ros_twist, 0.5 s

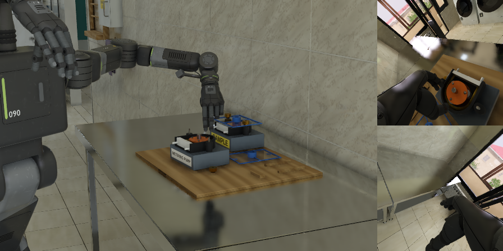R 461 -198 452, 0 0 -100, 100 0 0, 96, tips 15 -12 123, 21 106 124, 4 106 125, -13 107 122, -28 104 102. L 210 616 138, 2 -1 -100, -67 74 -2, 40, tips 15 -20 124, 24 -75 125, 6 -75 125, -10 -41 60, -22 -40 54. Camera 1436 -937 616, -63 74 -23, 77 64 -2

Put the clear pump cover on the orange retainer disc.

right_twist: {linear: {x: 0.001, y: 0.001, z: 0.000}, angular: {x: 0.00, y: 0.00, z: 0.00}}
right_gripper: {position: 0.096}
right_thumb: {thumb_x: 0.000, thumb_y: 0.000, thumb_z: 0.000}
right_index: {index_x: 0.000, index_y: 0.000, index_z: 0.000}
right_middle: {middle_x: 0.000, middle_y: 0.000, middle_z: 0.000}
right_ring: {ring_x: 0.000, ring_y: 0.000, ring_z: 0.000}
right_little: {little_x: 0.000, little_y: 0.000, little_z: 0.000}
left_twist: {linear: {x: 0.138, y: 0.169, z: -0.026}, angular: {x: 0.00, y: 0.02, z: 1.08}}
left_gripper: {position: 0.044}
left_thumb: {thumb_x: 0.000, thumb_y: 0.000, thumb_z: 0.000}
left_index: {index_x: 0.000, index_y: 0.000, index_z: 0.000}
left_middle: {middle_x: 0.000, middle_y: 0.000, middle_z: 0.000}
left_ring: {ring_x: 0.000, ring_y: 0.003, ring_z: 0.011}
left_little: {little_x: 0.002, little_y: 0.001, little_z: 0.008}
